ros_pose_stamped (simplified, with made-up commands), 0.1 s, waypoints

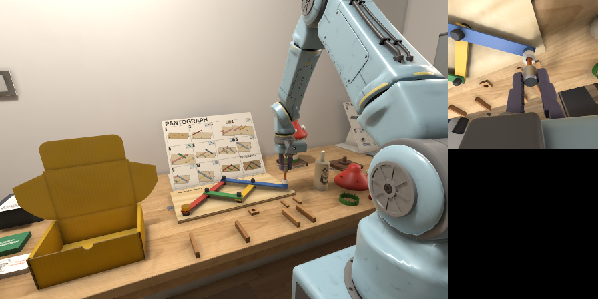R -50 -481 110, 0 -1 -100, -98 19 0, 18. Base. Camera 377 144 403, -30 -91 -29, -94 33 -5
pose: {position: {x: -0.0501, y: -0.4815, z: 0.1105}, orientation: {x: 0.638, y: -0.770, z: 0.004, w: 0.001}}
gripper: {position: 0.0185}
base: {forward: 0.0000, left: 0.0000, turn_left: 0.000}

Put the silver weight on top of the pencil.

pose: {position: {x: -0.0499, y: -0.4817, z: 0.1099}, orientation: {x: 0.638, y: -0.770, z: 0.003, w: 0.002}}
gripper: {position: 0.0266}
base: {forward: -0.0003, left: 0.0000, turn_left: 0.000}
